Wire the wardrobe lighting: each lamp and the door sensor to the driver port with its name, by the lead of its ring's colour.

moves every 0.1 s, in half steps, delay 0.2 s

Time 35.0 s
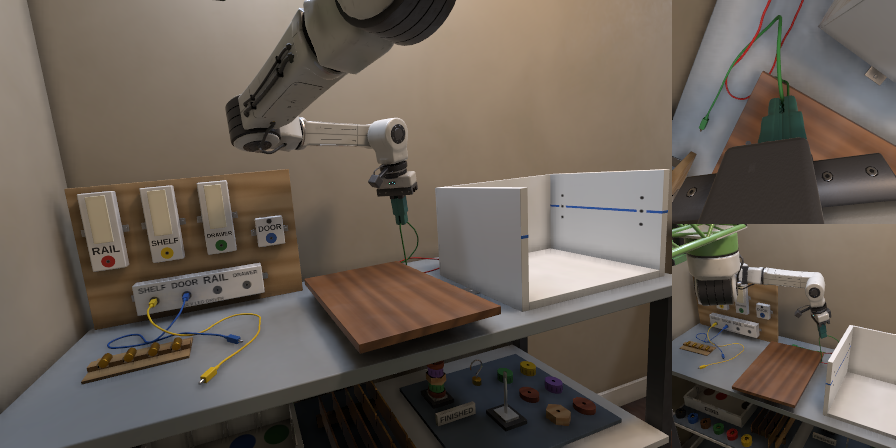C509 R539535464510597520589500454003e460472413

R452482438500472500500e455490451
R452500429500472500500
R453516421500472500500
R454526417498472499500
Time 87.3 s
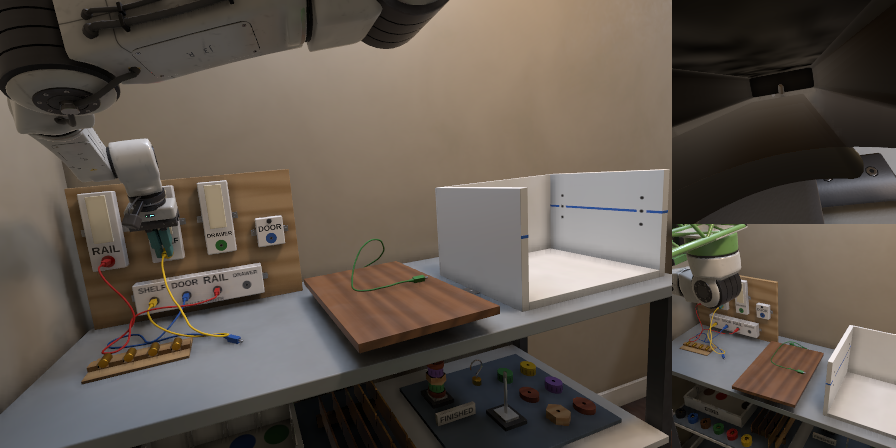C509 R395539435488591539595500530011e433467337

hold
hold
R502500501
R502500501500500500515
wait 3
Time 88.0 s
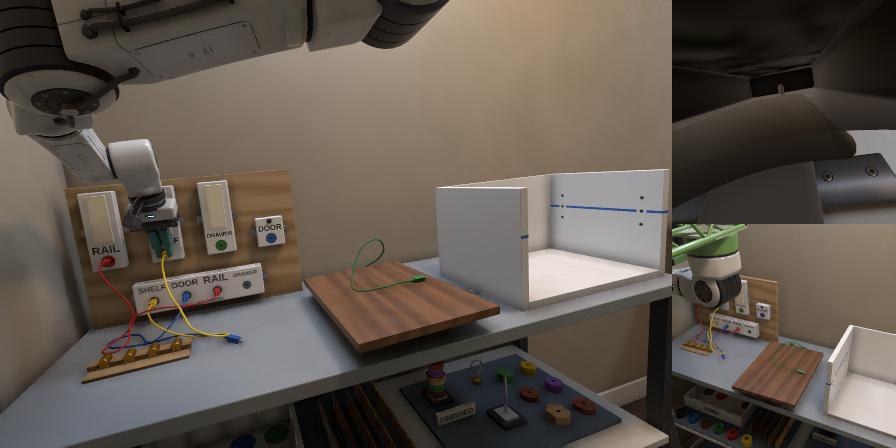C509 R395539434487591540595500530011e433467336

hold
hold
hold
R501492496
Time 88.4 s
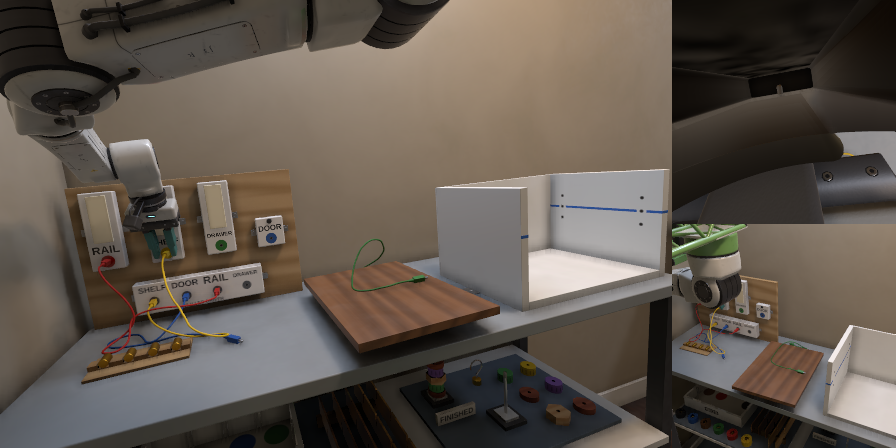C509 R395539435488591540595500530026e433467336

R504484493
R515470483e503494474
R531460475e507494458
R556462469e507482450
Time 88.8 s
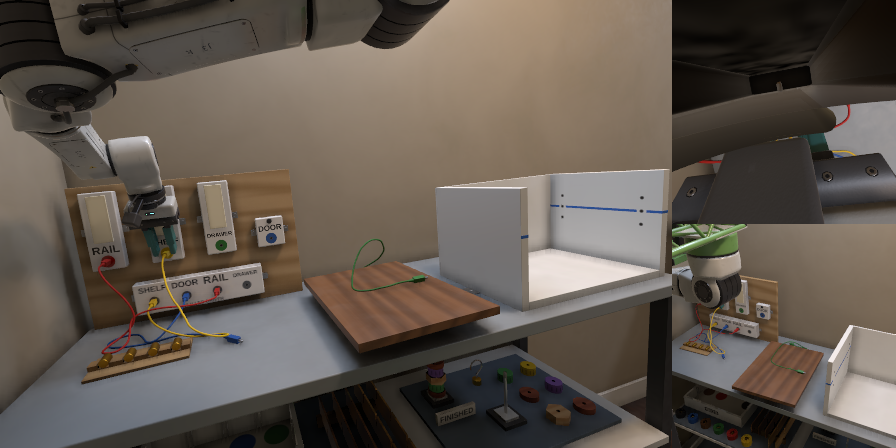C509 R396537434487591540595500530026e433466335

R580472472e509488449
R601494479e513514458
R614510493500498500500e511520476
R620524507501492498500e503512497
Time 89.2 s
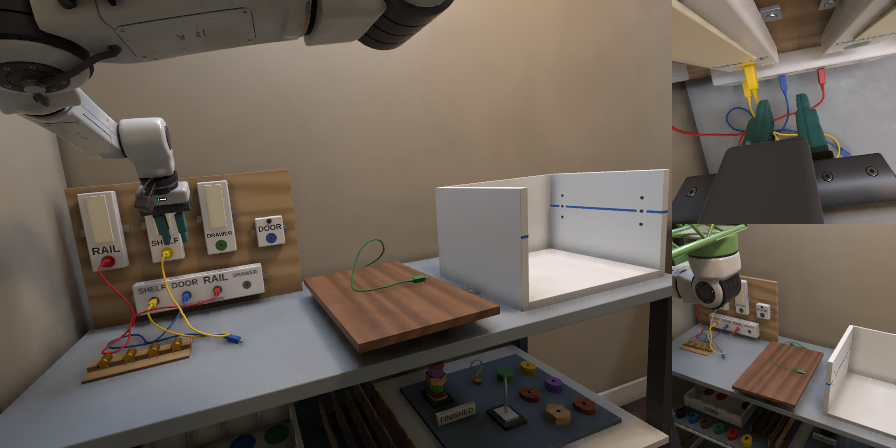C509 R409531428487591540595500530026e435464326

R620530517499486498500
R618532525499476496500
R616534531499466496500
R615534535500458494500
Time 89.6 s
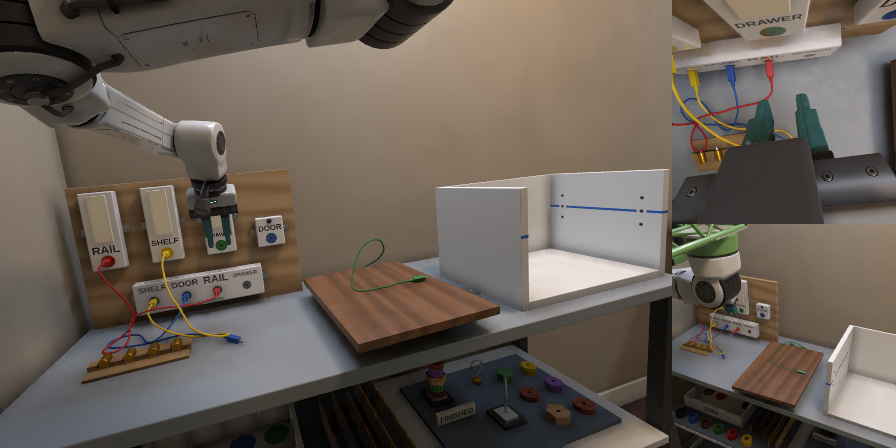C509 R434536429485591539593500537026e436467324

R614534538500454494500
R611532542502450494500e514570611
R610532546502446494500e525574623
R607532549502446494500e533562633
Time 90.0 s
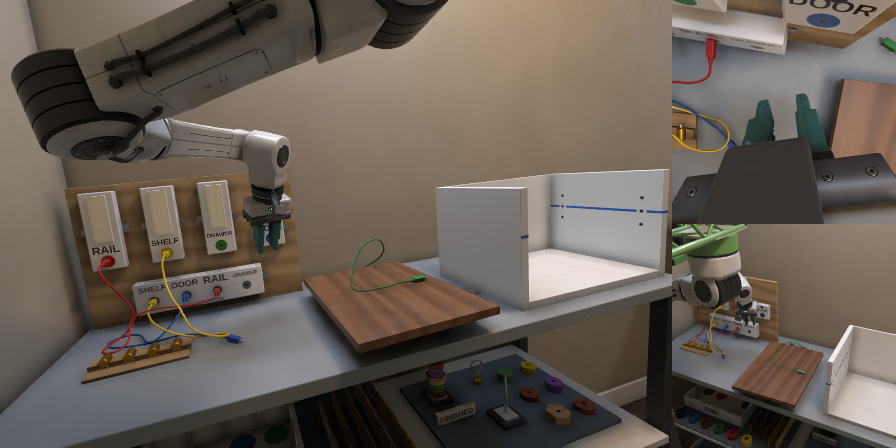C509 R461544438476591533574496567026e436483346

R604534554502446494500e547558636
R597532565503448497500e562558632
R586536573503452497500e573558621
R563538581505456497500e574546604
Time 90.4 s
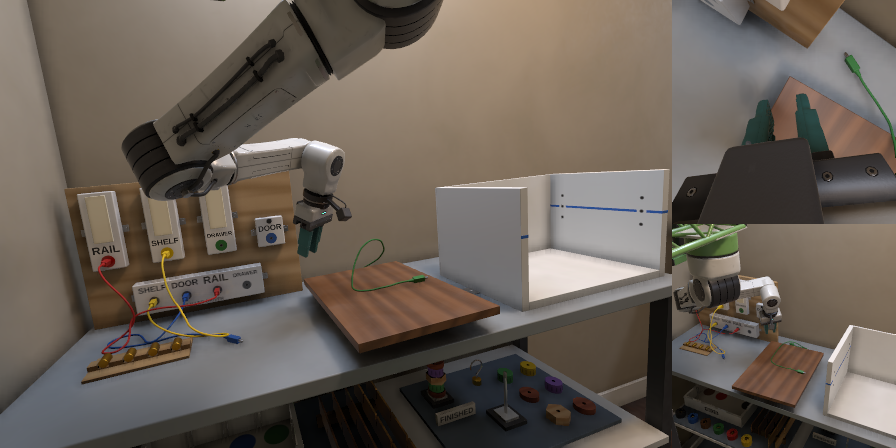C509 R482551450469592523543493590026e446496374

R540540585505462497500e568532586
R510540579502472499500e553518564
R490540570502482499500e536508543
R476530552502490499500
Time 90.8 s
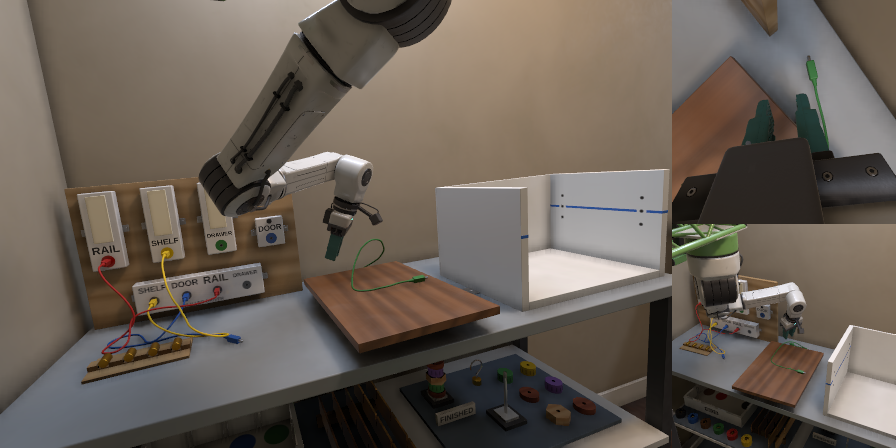C509 R492558465465592516519490598026e458502390

R476520535
R480512522
R487506511
R495502505
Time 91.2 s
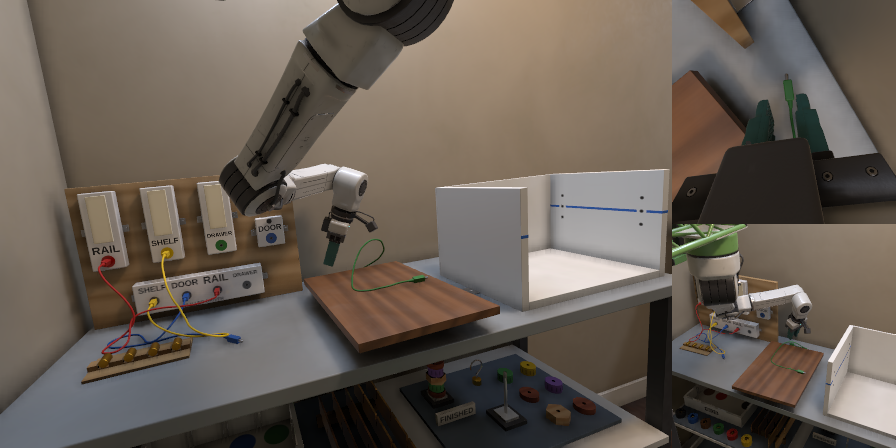C509 R488565475465592514512490599026e464504397

hold
hold
R498508501502500501494
R498520501502502501500
R495534503499504502500
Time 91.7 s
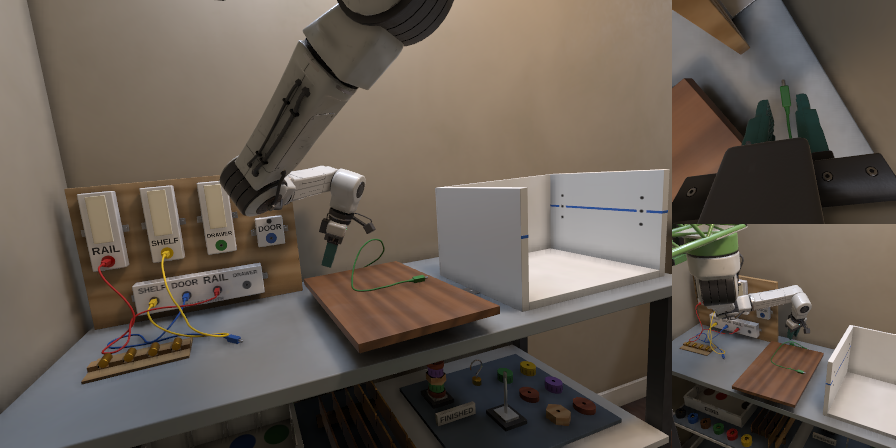C509 R487565476465592515513489599026e464504397

R495542505499504502500
R497542505e508510500
R497534503e506506500
R497522503
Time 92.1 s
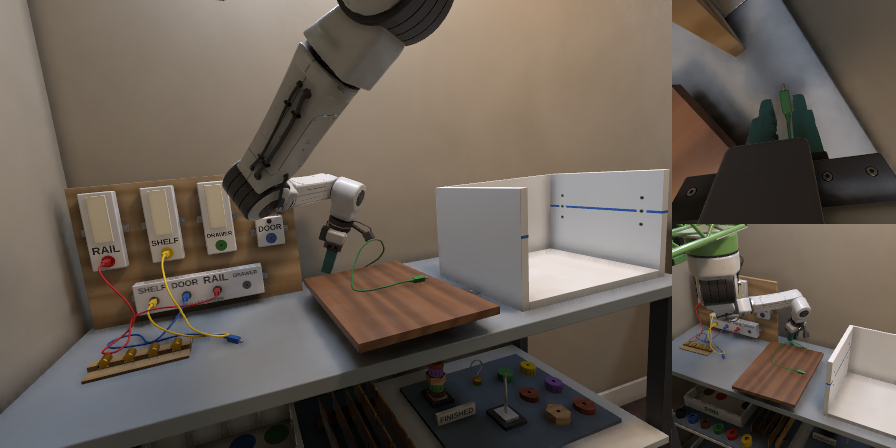C509 R486573476464592515515489598020e466506396

R499514502500502500480
hold
hold
hold
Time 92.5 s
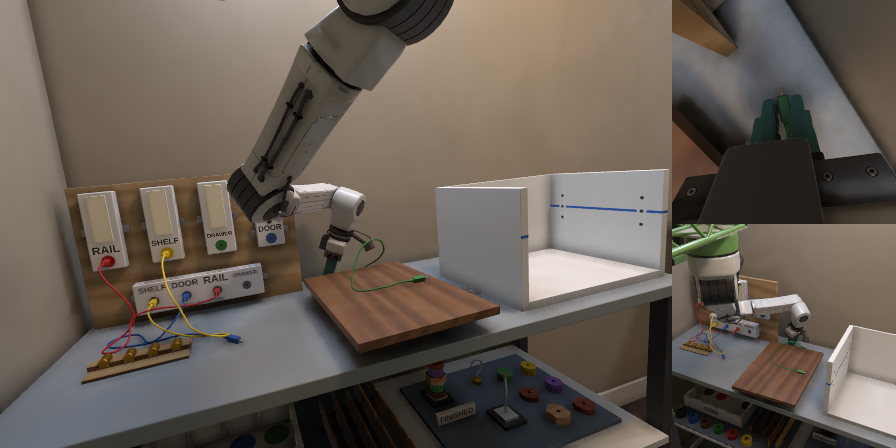C509 R485577477464592516515489598012e467507396

R501498498
R501492498
R501482496
R498460491500504500500
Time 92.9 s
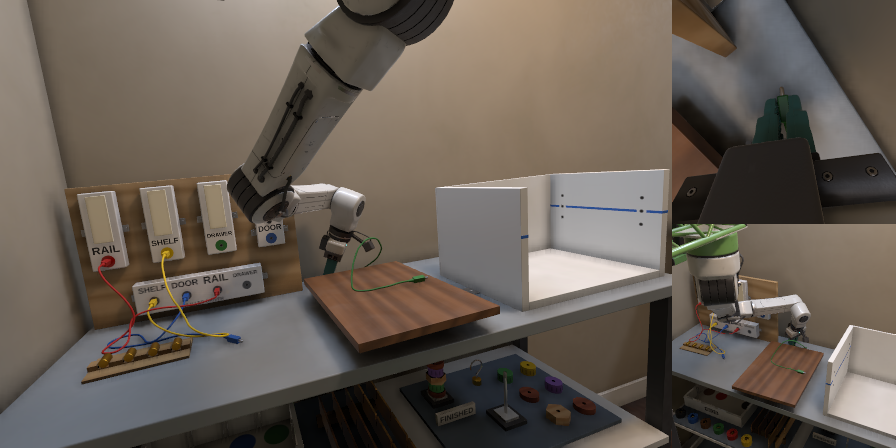C509 R485577477464592516516489598011e466507396

R496440484499508502500
R487426463499518504500e452468471
R482426443498530506500e437462450
R468440419499540510500e426462420
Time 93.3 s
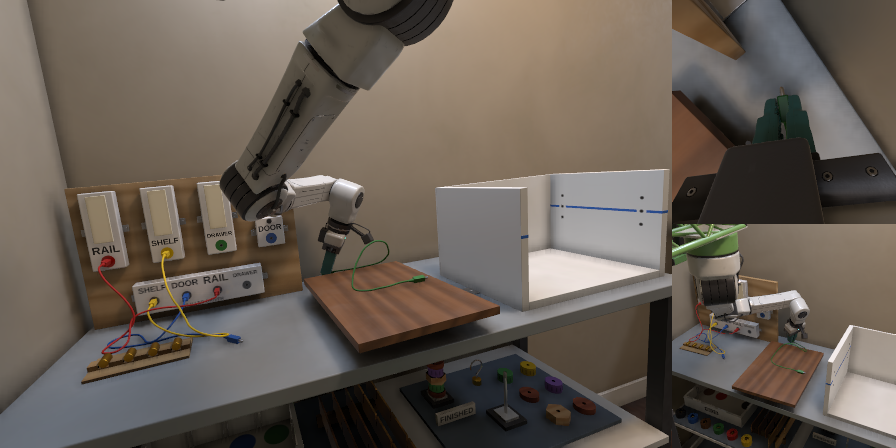C509 R485569475464592517518489598011e463505394

R457460404499548512500e425462393
R440480397499556512500e425454370
R430494399501558513500e431440355
R418502404503560513500e442428346
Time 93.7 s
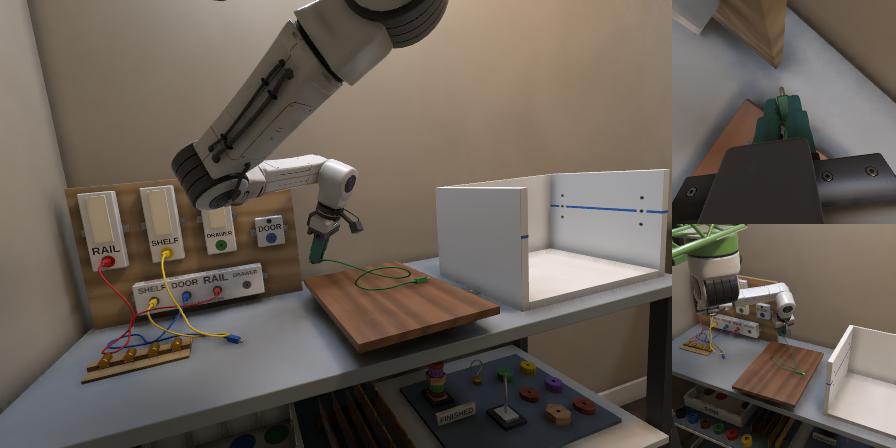C509 R478556457465589529550492586011e445494372

R411502412503560513500e455414349
R402504431503556511500e470406372
R400508455506550508500e480404410
R407514484507542506500e486420459
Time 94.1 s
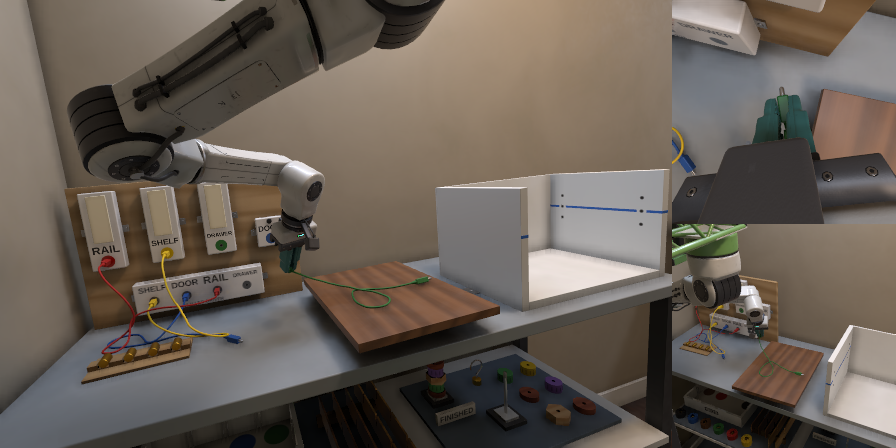C509 R460557438472585544582497557011e435478342

R421518508505532505500e492458492
R446520525503520503500e498496508
R468520529502510501500e499510518
R484516523502504501500
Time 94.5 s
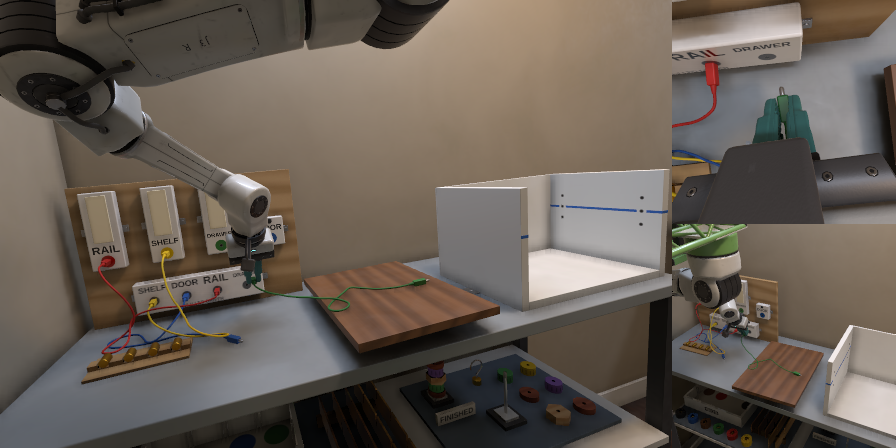C509 R443559435481583553594499535011e433467336

R494510515
R498504506
hold
hold
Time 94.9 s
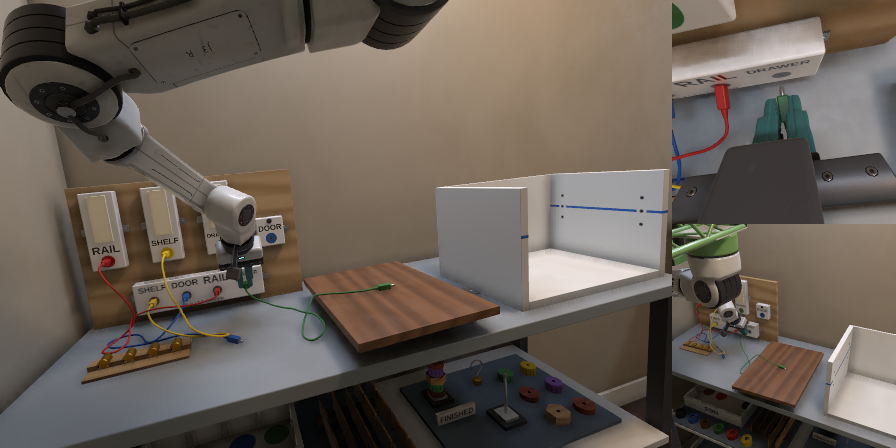C509 R438563440483582555595499530011e433469340

hold
R501504504
R500508506499502502500
R499510510
R497510512
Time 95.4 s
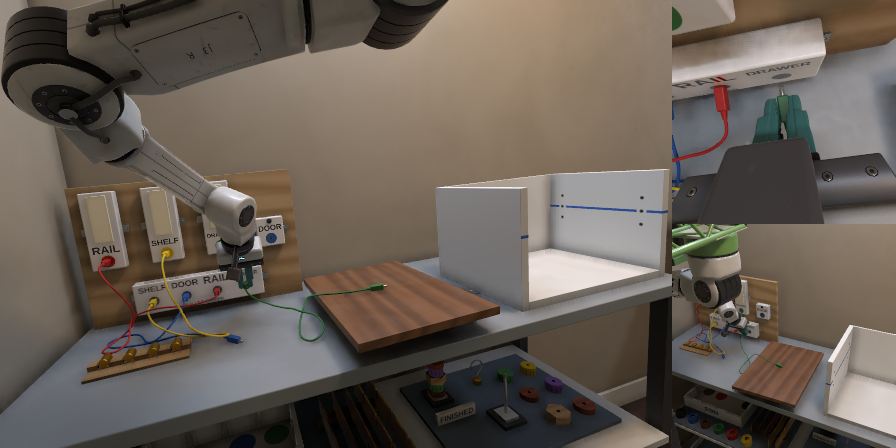C509 R439564440483582555595499530011e433470341

R496508514498500499500
R496502514
R496500515
R495498517
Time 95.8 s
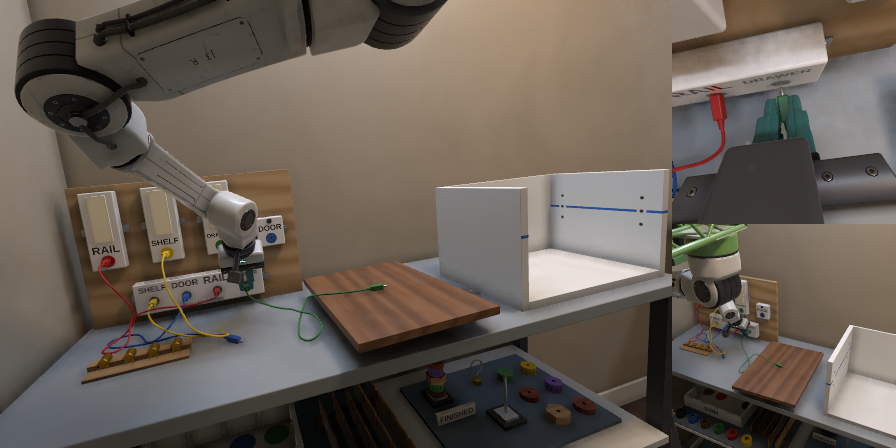C509 R438566442483582555596500529011e433471343

R494498521
R494498523
R494498523
R494498521
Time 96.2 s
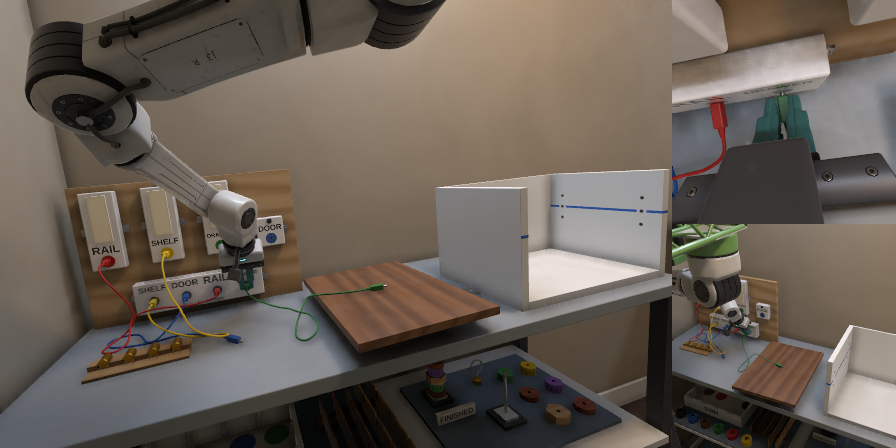C509 R437566445484583553596500530011e433470347

hold
hold
R497498512
R498498506
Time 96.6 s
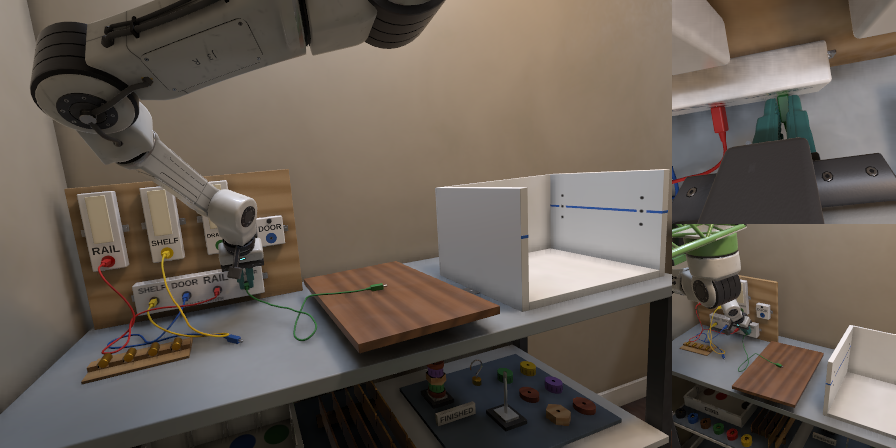C509 R437566445484584552595500530011e433469348

R499498504
hold
hold
R501498502
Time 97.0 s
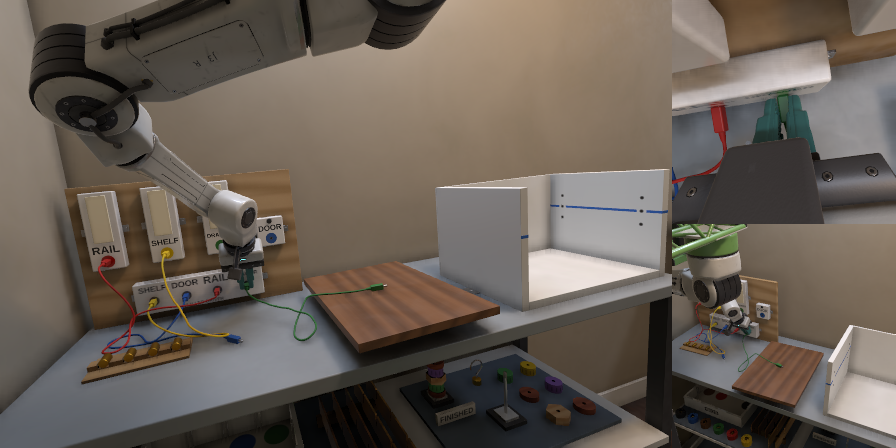C509 R437566445483583553595500530011e433470347

R502498499
hold
hold
R502498501
R502498501502500501515
